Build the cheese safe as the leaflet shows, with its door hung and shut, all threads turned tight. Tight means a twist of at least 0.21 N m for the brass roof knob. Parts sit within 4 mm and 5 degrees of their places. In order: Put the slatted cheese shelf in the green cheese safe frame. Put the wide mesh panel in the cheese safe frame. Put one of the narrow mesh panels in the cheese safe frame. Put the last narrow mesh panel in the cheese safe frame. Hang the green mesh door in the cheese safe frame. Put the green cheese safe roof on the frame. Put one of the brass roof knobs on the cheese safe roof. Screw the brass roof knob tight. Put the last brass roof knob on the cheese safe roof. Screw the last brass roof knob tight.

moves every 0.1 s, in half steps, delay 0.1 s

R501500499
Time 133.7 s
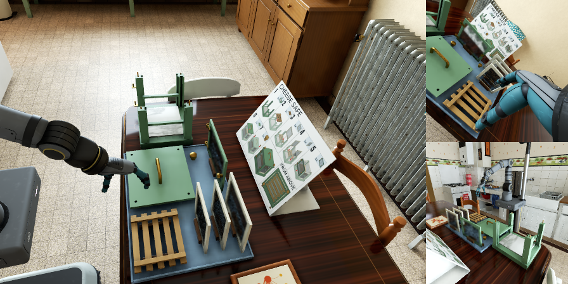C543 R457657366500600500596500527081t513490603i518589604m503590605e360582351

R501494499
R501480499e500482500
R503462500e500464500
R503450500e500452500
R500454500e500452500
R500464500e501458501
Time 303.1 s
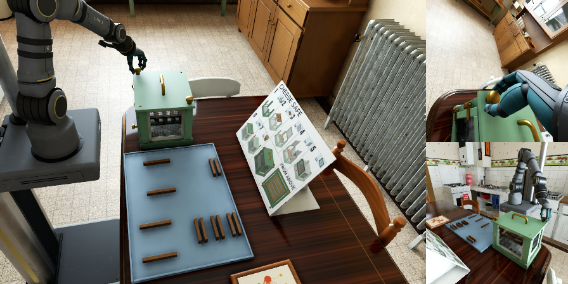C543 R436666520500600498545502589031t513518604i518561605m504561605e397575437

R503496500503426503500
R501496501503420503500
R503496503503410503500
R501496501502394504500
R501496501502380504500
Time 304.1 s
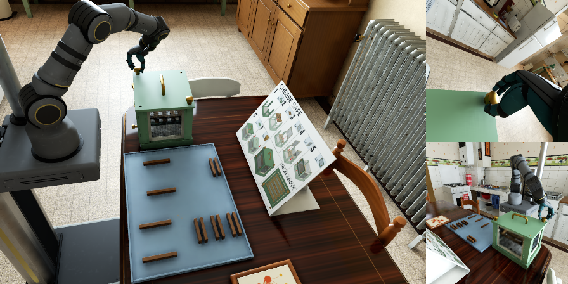C543 R436665520501600500407501536031t513518604i518561605m504561605e426589446

R503498497499380501500
R501498499499402501500
R500500497497432500500
R500500497499464499500
hold
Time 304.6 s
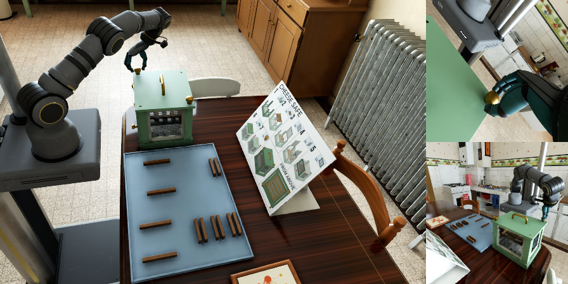C543 R436665520500600500409500459031t513518604i518561605m504561605e429605462

hold
hold
Rt500504500i500495500m500495500
Rt500505500
R501498499500504500500t500505500i500495500m500495500
R501498499500508500500t500504500i500499500m500495500
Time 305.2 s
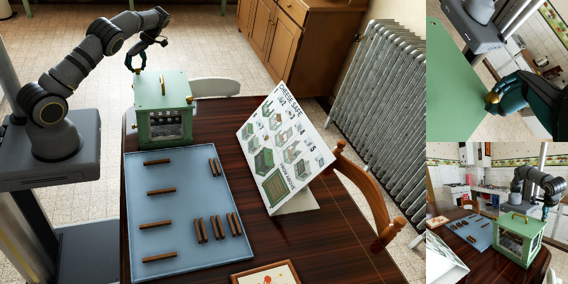C543 R436665520501600500410501457024t513521604i518558606m504557605e429606463

R503498497500528500500t500503499i500497499m500499499
R501500496500550500500t501507498i499494498m500498498
R500498497501582501500t502511497i499491498m500497498
R501498499501608501500t502511497e492428435
R501498499501624501500t502511497m500496499
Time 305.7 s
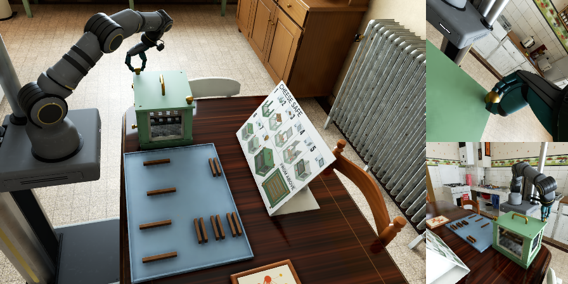C543 R436665520501600500400501494022t512522604i518556605m504556605e430601457

R501498499500628500500
R501498499500628500500
R501498499500628500500
R501498499500628500500
R501498499501626499500
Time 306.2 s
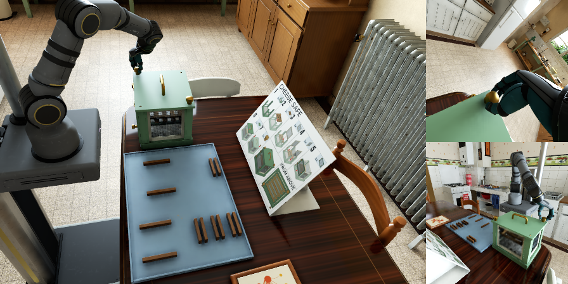C543 R436665520500600499444501583021t512522604i518556605m504555605e421583441

R501498496501610499500
R501500496501596499500
R503500497500584500500
R501500499500576500500
R501500499500568500500
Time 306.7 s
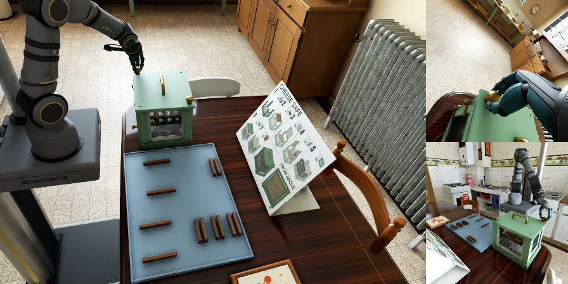C543 R436665520499600499523501597021t513523604i518557606m503556605e405575435

R501500499499564499500
R501500499499564499500
R501500499499574499500
R501498499498586496500e436514542
R503498500498600496500
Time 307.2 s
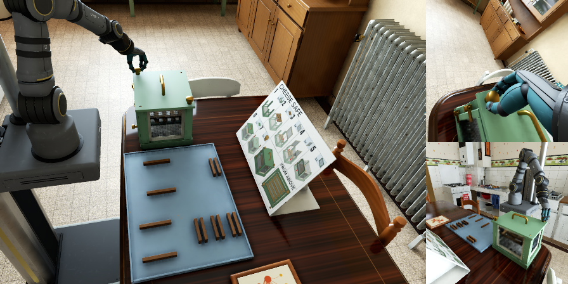C543 R436665520497600500567502575021t512523604i518557606m503556605e394575438

R503498500498612496500
R504498498497622497500
R501498499497626497500
R501498499497628497500
R501498499499628499500
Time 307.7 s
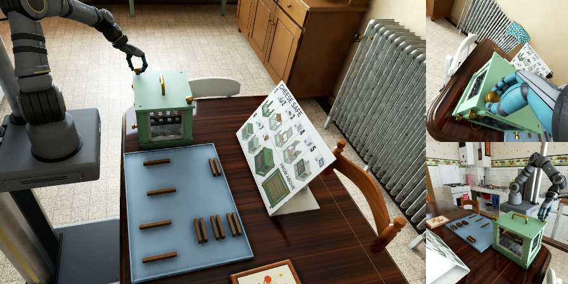C543 R436665520499600501599501483021t513522604i518556606m504555605e382583454

R501498499497628500500
R501498499499626501500
R501498499499618501500
R501498499499598501500
R501498499497570500500
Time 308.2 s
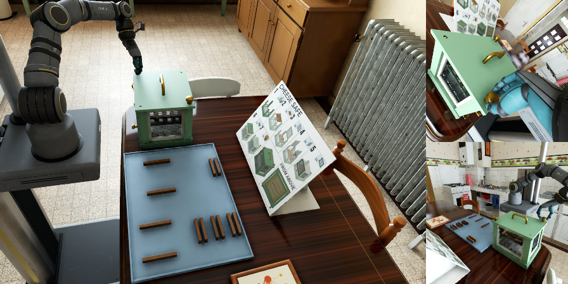C543 R436665520500600501539501408021t512522604i518556605m503555605e387601472

R501498499499536501500i500492497m500498499
hold
R501498499500502500500
hold
hold
R501498499500476500500t501507499i499495499m500498500
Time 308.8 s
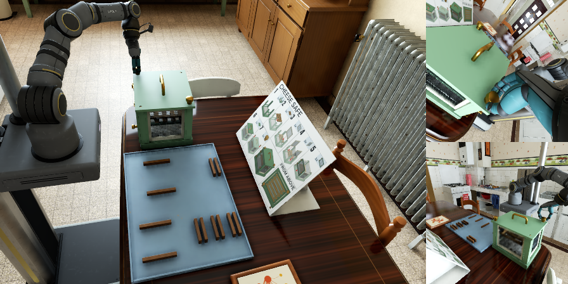C543 R436665520500600500517500401021t512522604i518556605m503555605e393607476

R501498499501450501500t500501500i500499500m500499500
R500498497500416500500t500499500i500501500m500501500
R501498499500392500500t500498500i500501500m500502500
R501498499500376500500t500498500i500502500m500503500e440424433
R503498497500372500500t500498500i500502500
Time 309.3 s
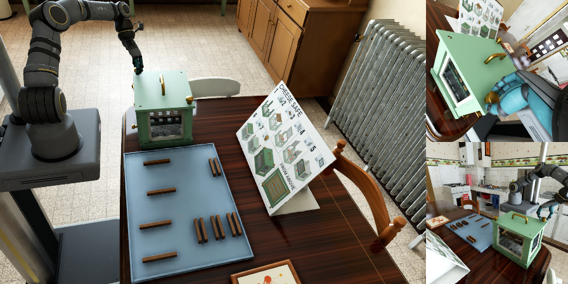C543 R436665520500600501551501414024t512521604i518558605m503556605e385599471

R501498496500370500500m500502500
R500500497499370499500m500502500
R501500499500370500500
R501500499500372500500
R501500499501382501500t500499500i500501500m500501500
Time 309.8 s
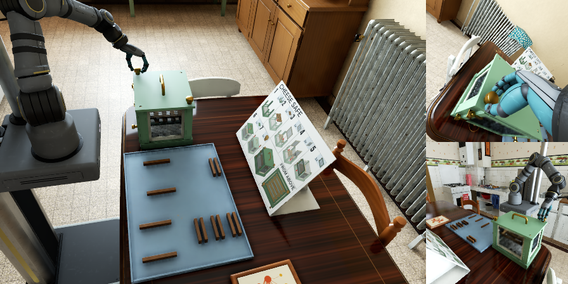C543 R436665520499600499599501510029t512518604i518560605m503560605e382582451

R500500497501392501500
R500498497501404501500
R503496497503418500500
R504496498503430500500
R504496498503436500500
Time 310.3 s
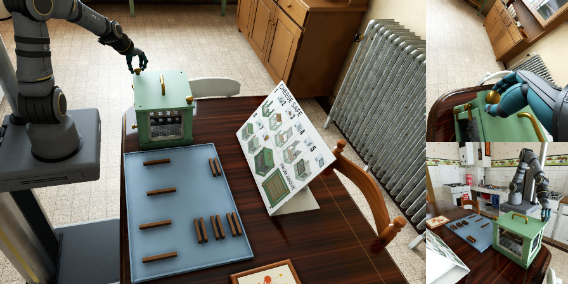C543 R436666520500600499558501582031t512518604i518561605m503561605e395575438

R504496498501434501500
R503496500501426501500
R503496503501418501500
R503496503503408503500
R501496501502392504500
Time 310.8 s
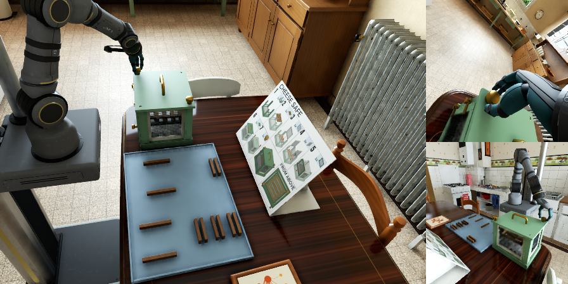C543 R436665519502600499505501600031t512518604i518561605m503561605e407576435

R503498500502380504500
R503498500500372503500
R501498499500372503500
R503498497500372503500
R503500497499372501500
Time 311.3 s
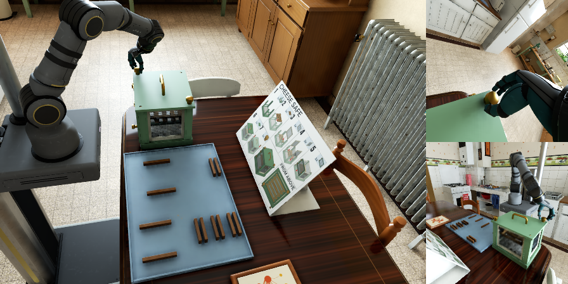C543 R436665520501600500421501562031t512518604i518561605m503561605e424586443

R503500497499372501500
R503500497497382500500
R503500497497404500500
R501500496497434500500
R500498497499466501500
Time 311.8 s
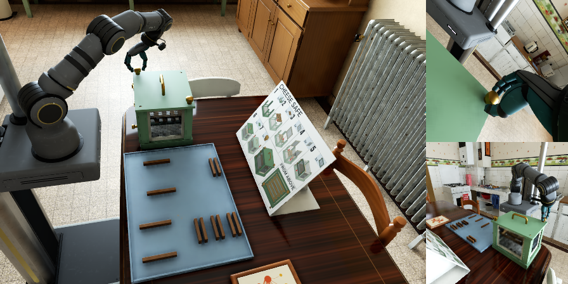C543 R436665520500600501403501477031t512518604i518561605m503561605e431604459

hold
hold
hold
Rt500505500i499495500m500495500
R501500499500502500500
R501500499500504500500i500495500m500495500
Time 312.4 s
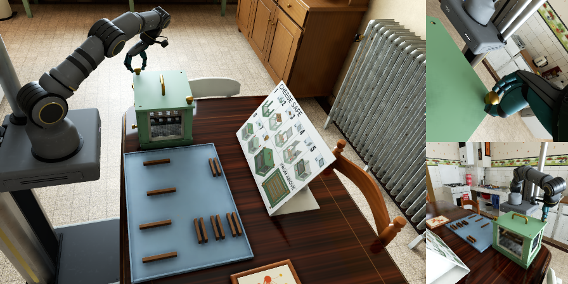C543 R436665520500600500410500457029t512519604i518560605m503560605e430607462

R501498499500508500500t500499500i500499500m500495500
R501498499500526500500t501503499i500497499m500500499e498482487
R501500499500550500500t501509498i500494498m500499499
R503500497501584499500
R501498499501608499500
